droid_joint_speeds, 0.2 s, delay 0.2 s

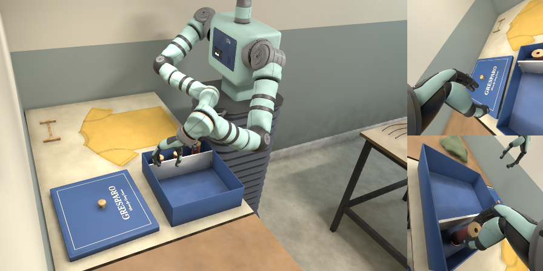R joints 66 -2 -89 97 51 -97 115, 271 188 106, -1 1 -100, 84 54 0, 29, tips 12 19 104, 17 60 105, 4 61 105. L joints 25 37 18 95 92 -115 11, 489 399 231, 0 0 -100, -87 50 0, 43, tips 12 -11 104, 18 -67 105, 3 -68 105. Torso joints 343. Base. Camera 846 1207 923, -43 -72 -55, -88 46 8

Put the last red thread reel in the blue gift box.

[-0.01, -0.02, -0.01, -0.05, -0.02, 0.03, -0.01, 0.82, 0.000, 0.000, 0.000, 0.000, 0.000, 0.000, 0.000, 0.000, 0.000, 0.00, 0.00, 0.00, 0.00, 0.00, 0.00, 0.00, 0.46, 0.000, 0.000, 0.000, 0.000, 0.000, 0.000, 0.000, 0.000, 0.000, 0.000, 0.000, 0.000, 0.00]
